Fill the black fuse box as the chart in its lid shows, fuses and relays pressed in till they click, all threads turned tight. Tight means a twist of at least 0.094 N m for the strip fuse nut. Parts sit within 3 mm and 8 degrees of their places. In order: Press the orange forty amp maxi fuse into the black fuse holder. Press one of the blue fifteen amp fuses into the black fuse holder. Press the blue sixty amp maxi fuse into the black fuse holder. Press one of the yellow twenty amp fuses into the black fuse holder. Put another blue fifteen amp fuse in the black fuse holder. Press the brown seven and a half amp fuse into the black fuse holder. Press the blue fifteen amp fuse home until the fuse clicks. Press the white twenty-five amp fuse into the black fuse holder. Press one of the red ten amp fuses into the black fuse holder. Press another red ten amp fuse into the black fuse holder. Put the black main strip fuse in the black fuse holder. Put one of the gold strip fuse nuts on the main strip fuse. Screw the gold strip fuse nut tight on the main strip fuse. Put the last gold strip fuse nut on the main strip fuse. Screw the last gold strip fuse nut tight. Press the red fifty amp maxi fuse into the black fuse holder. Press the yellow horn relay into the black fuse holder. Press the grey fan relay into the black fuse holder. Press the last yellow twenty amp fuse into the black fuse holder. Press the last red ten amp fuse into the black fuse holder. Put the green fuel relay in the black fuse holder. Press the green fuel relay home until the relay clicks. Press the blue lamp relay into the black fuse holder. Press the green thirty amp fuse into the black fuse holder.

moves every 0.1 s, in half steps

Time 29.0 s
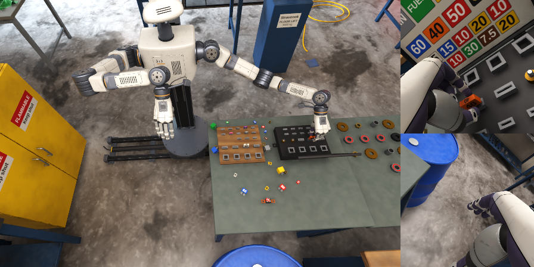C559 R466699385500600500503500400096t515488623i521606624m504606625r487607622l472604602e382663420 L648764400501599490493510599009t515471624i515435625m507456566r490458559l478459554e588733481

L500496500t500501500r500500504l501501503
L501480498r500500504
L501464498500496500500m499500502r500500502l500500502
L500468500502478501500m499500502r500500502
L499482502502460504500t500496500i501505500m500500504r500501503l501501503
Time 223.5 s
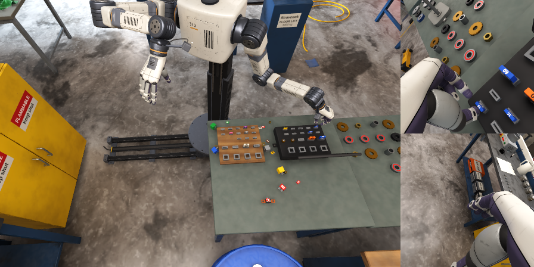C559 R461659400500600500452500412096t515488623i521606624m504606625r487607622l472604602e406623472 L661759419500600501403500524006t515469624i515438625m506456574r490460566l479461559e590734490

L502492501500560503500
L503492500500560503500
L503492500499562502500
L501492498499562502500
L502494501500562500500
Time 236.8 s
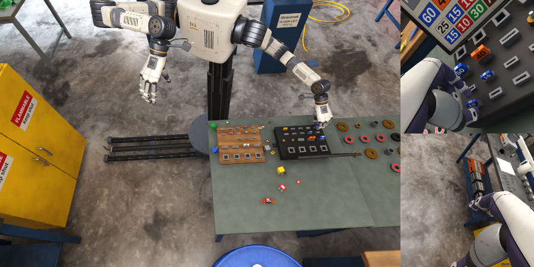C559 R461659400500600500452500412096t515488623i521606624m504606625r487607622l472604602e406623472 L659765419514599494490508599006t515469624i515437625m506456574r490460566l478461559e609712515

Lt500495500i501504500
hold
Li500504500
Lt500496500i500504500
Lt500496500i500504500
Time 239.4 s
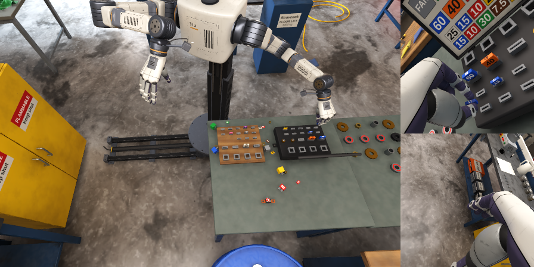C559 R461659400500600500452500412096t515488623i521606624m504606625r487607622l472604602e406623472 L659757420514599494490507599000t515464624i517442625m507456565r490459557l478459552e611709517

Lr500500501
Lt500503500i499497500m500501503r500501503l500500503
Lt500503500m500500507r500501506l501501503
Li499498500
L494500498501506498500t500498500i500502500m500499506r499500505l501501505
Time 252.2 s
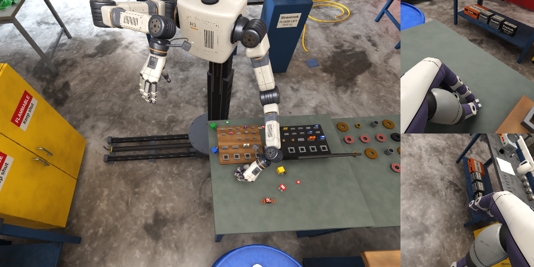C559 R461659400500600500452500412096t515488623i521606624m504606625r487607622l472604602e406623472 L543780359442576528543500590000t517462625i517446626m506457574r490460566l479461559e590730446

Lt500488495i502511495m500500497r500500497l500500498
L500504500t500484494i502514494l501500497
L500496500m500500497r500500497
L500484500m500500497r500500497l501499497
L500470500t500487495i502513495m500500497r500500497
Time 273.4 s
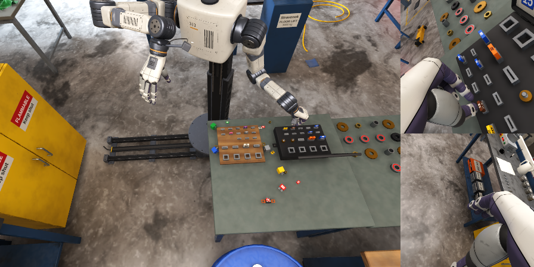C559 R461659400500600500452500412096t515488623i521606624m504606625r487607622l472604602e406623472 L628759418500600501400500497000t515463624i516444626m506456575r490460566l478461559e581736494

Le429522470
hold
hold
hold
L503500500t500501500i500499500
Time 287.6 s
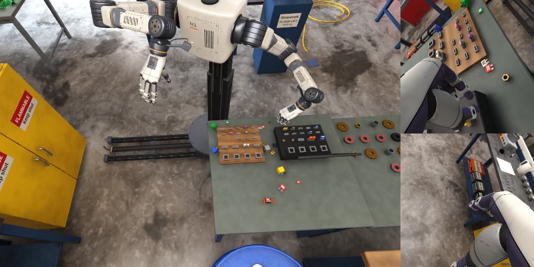C559 R461659400500600500452500412096t515488623i521606624m504606625r487607622l472604602e406623472 L611763426502600490600499509002t515466624i516441626m506457574r490460566l479461559e618708508

L458510507499566494500
L458508507499566494500
L458508507499564494500
L458510507501564493500
L458510507499564492500
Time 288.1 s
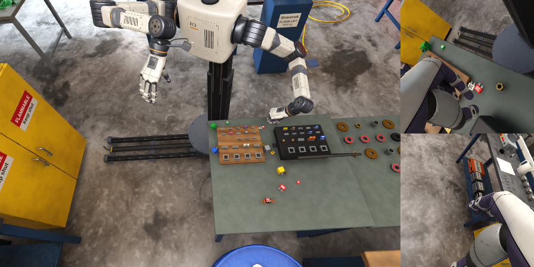C559 R461659400500600500452500412096t515488623i521606624m504606625r487607622l472604602e406623472 L600765428502599489587493450002t515466624i516441626m506457574r490460566l479461559e626704498

L458508507498566493500
L458508507499566494500e527480439
L459510505501564493500e526478431
L459510505499564492500
L458510507499564492500
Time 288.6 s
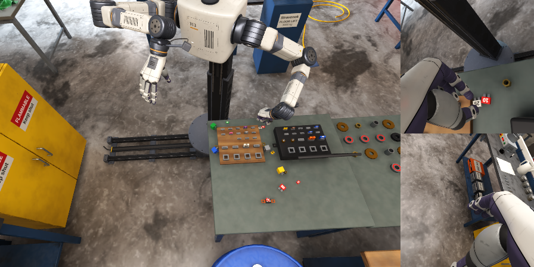C559 R461659400500600500452500412096t515488623i521606624m504606625r487607622l472604602e406623472 L589768429502599487542487410002t515466624i516441626m506457574r490460566l479461559e633699481

L461510506499560492500
L471516504499546494500
L482522503500528497500
L490516502500514500500
L497506500500504500500
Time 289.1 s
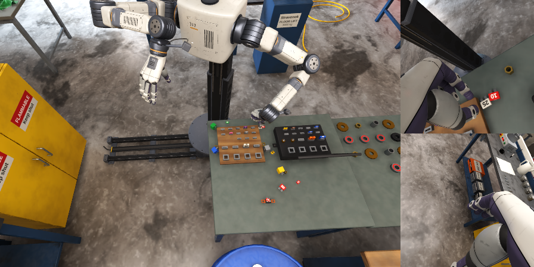C559 R461659400500600500452500412096t515488623i521606624m504606625r487607622l472604602e406623472 L583772430501599486511486402002t515466624i516441626m506457574r490460566l479461559e633699469

hold
hold
L509516502
L515534504
L510538503502500501500
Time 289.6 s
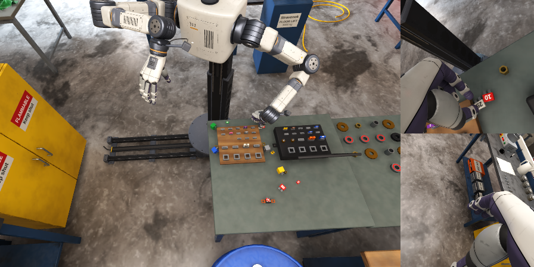C559 R461659400500600500452500412096t515488623i521606624m504606625r487607622l472604602e406623472 L585776431502599486512486402002t515466624i516441626m506457574r490460566l479461559e633699469

L504530501
L501518498
hold
hold
Lt500495500i500505500
hold
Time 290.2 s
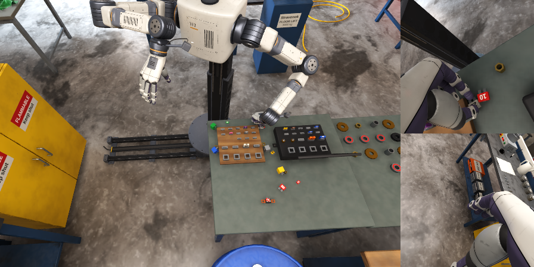C559 R461659400500600500452500412096t515488623i521606624m504606625r487607622l472604602e406623472 L585779431501599487512487402001t515465624i516442626m506457574r490460566l479461559e632701469

Lt500495500i501506500
Lt500495500i501505500
Lt501496499i501504499
Lt501491497i501509496m500500498r500500498l500499498
Lt501485495i502514495m500500497r500500497l501500497
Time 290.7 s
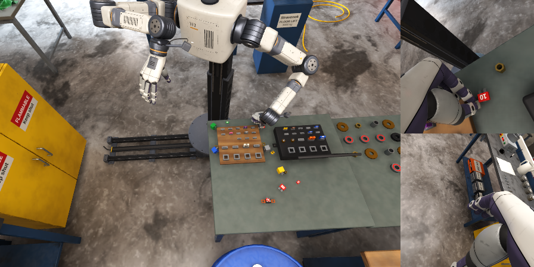C559 R461659400500600500452500412096t515488623i521606624m504606625r487607622l472604602e406623472 L585779431501599487512486402000t515462625i517450625m506457574r490460566l479461559e632701469

Lt501484495i502512495m500500497l501500497
L500500500t501487496i501508497m500500497r500500497l501499497
L500492500t502484495i502511495m500500497r500500497l500500498
L500482500t502484495i503514495m500500497r500500497l500500498
L500470500t502483494m500500497r500500497l500500498
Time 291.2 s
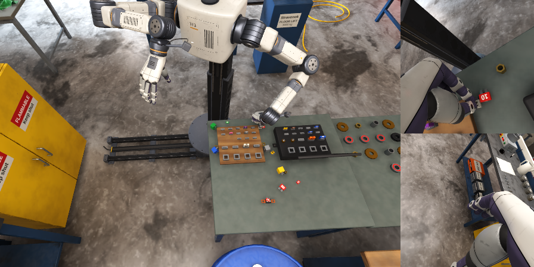C559 R461659400500600500452500412096t515488623i521606624m504606625r487607622l472604602e406623472 L585777430501599486512486402000t515459624i519450625m506456569r490460561l479461555e633700469

L502464501m500500497r500500497l500499498e506488505
L500476500t502487495i495511495m500500497l500499498
Lt502505502i493494502m500499499r499498499l500499500
Lm500500503r499499503l500500503
Lt507504502i499496501m500500505r500500505l500501504
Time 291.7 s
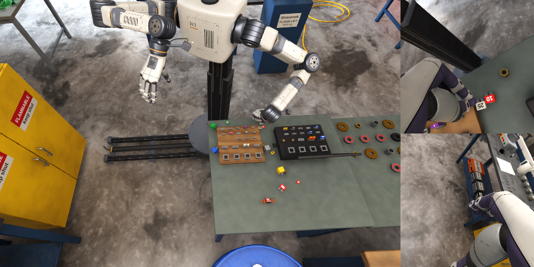C559 R461659400500600500452500412096t515488623i521606624m504606625r487607622l472604602e406623472 L585772431501599487512486402000t508453622i518453624m506456566r490459559l478459553e633698470

L500500500t507504502i499496501m500501506r500501505l501501504
Li500495502m500500504r500500504l501501503
Lt506504502m500500503l500500503
Lr500500502l500500502
Lt506500500i501499500
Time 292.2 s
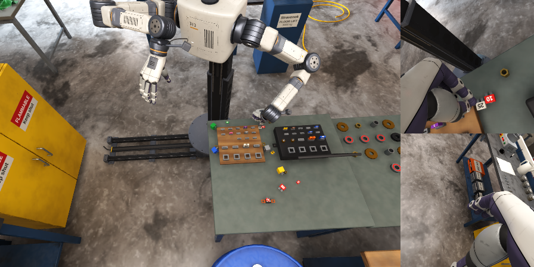C559 R461659400500600500452500412096t515488623i521606624m504606625r487607622l472604602e406623472 L585772431501599487512486402000t508454622i518453624m506456573r490460565l478461559e633698470

Lm500500499r500500499l501500499
L501498498499494504500t505503500i500496501m500500499r500500499
L501494498500484513500t504508501i499492502m500500501r500501500l501500500
L503490500499474523500t504511502i499488503r500500501l500500501
L504488498501466530500t504511502
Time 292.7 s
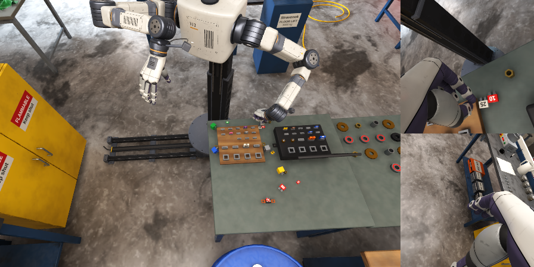C559 R461659400500600500452500412096t515488623i521606624m504606625r487607622l472604602e406623472 L585771430492599486527488404000t511460623i518446626m506457574r490460566l479461559e634698476

L505488497503460534500
L505490497504462532500t501502500
L504502498504472524500t501500501i499500500
L501514498503482515500
L500512497t501499501
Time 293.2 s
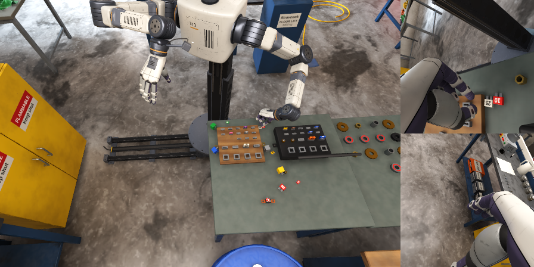C559 R461659400500600500452500412096t515488623i521606624m504606625r487607622l472604602e406623472 L585771430474595484553500415000t513464624i517442627m506456574r490460566l479461559e631701487

Lt501499500i499501499
Lt501499500
hold
L502504501t501499500
L502518501
L502532501
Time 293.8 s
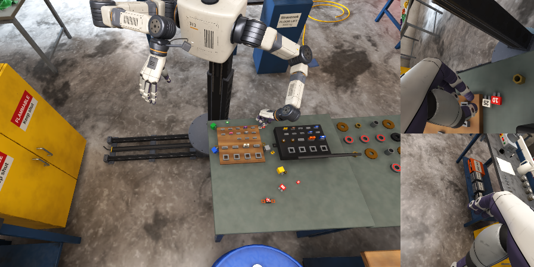C559 R461659400500600500452500412096t515488623i521606624m504606625r487607622l472604602e406623472 L585773430474595484552500415000t514463624i516443626m506456574r490460566l479461559e630702487

L500536500
L500532500
L502524501
L500518500
hold
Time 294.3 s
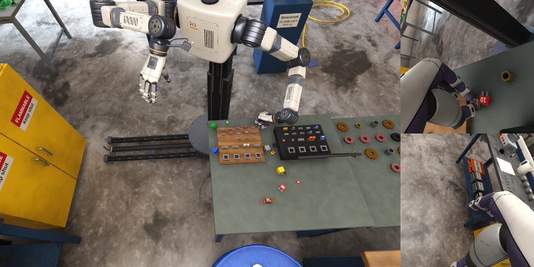C559 R461659400500600500452500412096t515488623i521606624m504606625r487607622l472604602e406623472 L585779430473595484552500415000t514462624i516444625m506456574r490460566l479461559e628705486

L503512497500500500500
L509510486i499499500
L513510475t501500501
L517510464t501501501i500502500
L517510464t501495499i501508498m500500499r500500499l500500499
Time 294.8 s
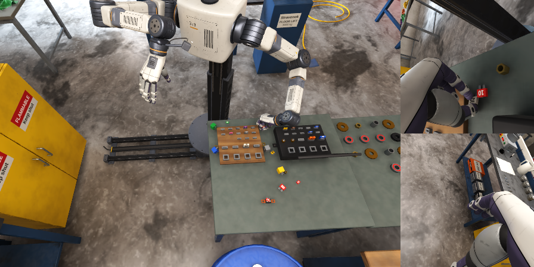C559 R461659401500600500452500412096t515488623i521606624m504606625r487607622l472604602e406623472 L588779426473595484552501415000t514463625i516441626m506456574r490460566l479461559e629705483

L518508466t501493497i501509497m500500497r500500497l500500497
L520506467
L518506468t501494498i501508497m500500497r500500497
L516506469i501509497m500500497r500500497l501499498
L509506479m500500497l501499498
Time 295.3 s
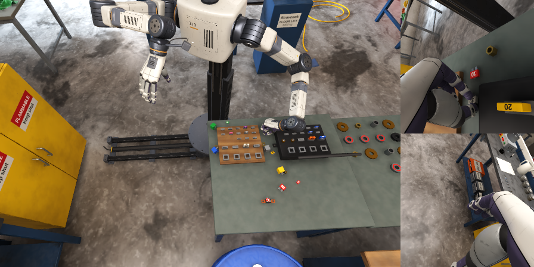C559 R461659401500600500452500412096t515488623i521606624m504606625r487607622l472604602e406623472 L592780418473595484552501415000t514463624i516441626m506456570r490460562l479460556e629706476

L505504491m500500497r500499498l500499498
L503492497
L501478498
L500460500
L500452500
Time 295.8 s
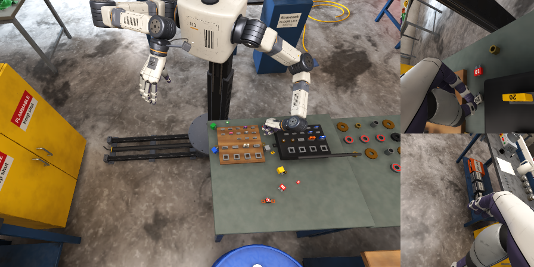C559 R461659400500600500452500412096t515488623i521606624m504606625r487607622l472604602e406623472 L592775417473595484552500415000t515460623i517448624m507456567r490459560l478459554e630704476

L500466500t501495498i501504499
Lt500503501i499496502m500500505r500501505l500501504
hold
Lm500500505
L500500500r500500502l501501502
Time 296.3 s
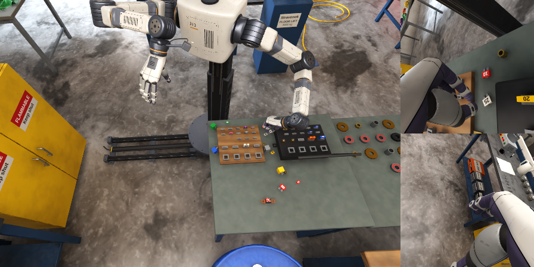C559 R461659400500600500452500412096t515488623i521606624m504606625r487607622l472604602e406623472 L592771417473595484552500415000t515462624i516444626m507456572r490460565l478460558e631702477

Lm500500502l501500501
L500500500503494500500t500504500i500497500r500500501l501500501
L500500500506484499500l500500501
L500498497511470499500
L498498499515456497500t500501500
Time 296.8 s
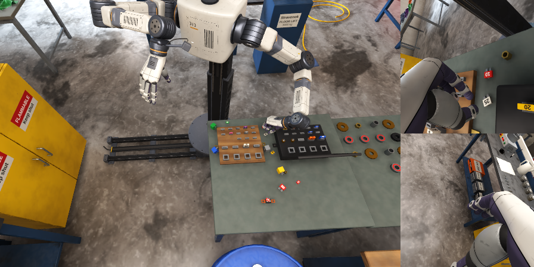C559 R461659400500600500452500412096t515488623i521606624m504606625r487607622l472604602e406623472 L593771417476596485562504422002t515466624i516441626m507456574r490460566l479461560e630703478

L497498497518448497500
L498496499518444497500
L498496499517440496500
L497496497515440494500
L498498496515440494500
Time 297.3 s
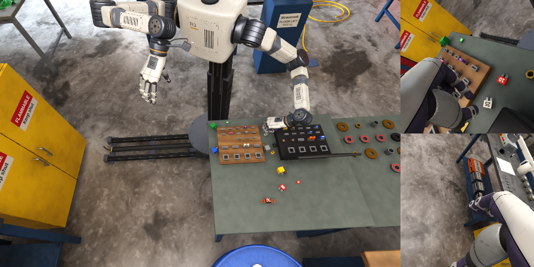C559 R461659400500600500452500412096t515488623i521606624m504606625r487607622l472604602e406623472 L592770417486599491593510464002t515466624i516441626m507456574r490460566l479461560e627707486

L498498496514440496500
L498498499512440495500
L498496499510438491500
L498496499510440491500
L497496497508442491500
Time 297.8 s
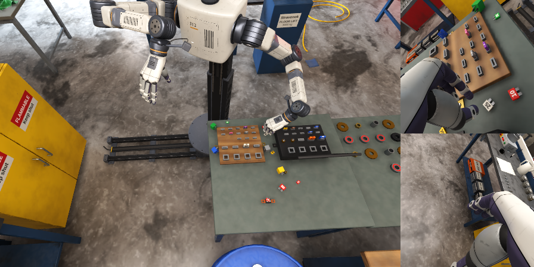C559 R461659400500600500452500412096t515488623i521606624m504606625r487607622l472604602e406623472 L592769416495600497598505521002t515466624i516441626m507456574r490460566l479461560e622709498

L497504497506452492500
L498514499504466495500
L498518499503480497500
hold
hold
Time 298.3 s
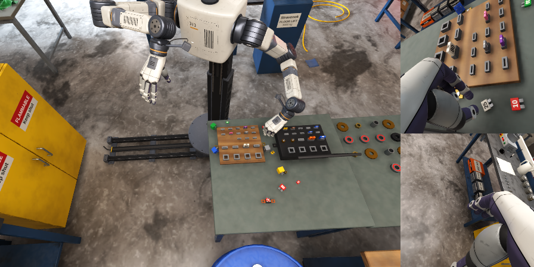C559 R461659400500600500452500412096t515488623i521606624m504606625r487607622l472604602e406623472 L592772416500600500588500547002t515466624i516441626m507456574r490460566l479461560e618711504

hold
L499518507
L497534513499498502500
L495538512
L498530506e485514503
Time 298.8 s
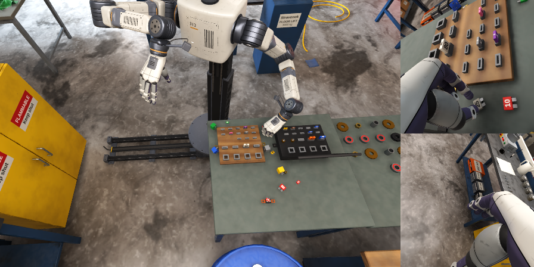C559 R461659400500600500452500412096t515488623i521606624m504606625r487607622l472604602e406623472 L592777418499600500588501548002t515466624i516441626m507456574r490460566l479461560e615712505

L500520500
hold
hold
Lt500495500i500501500
hold
Lt500495500
